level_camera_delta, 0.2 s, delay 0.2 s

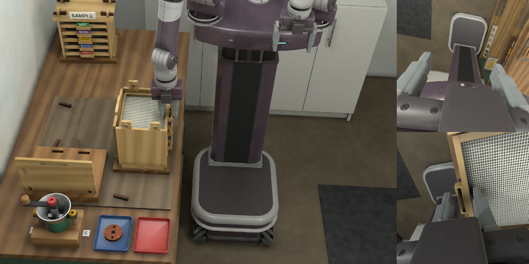R -53 1255 1286, 5 100 0, -100 5 3, 32. L 327 1044 1373, 0 100 0, -100 0 3, 94. Base. Camera 1457, 3 72 69, 100 -3 0

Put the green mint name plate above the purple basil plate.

R531470507508500503500 L500500501 B500500500
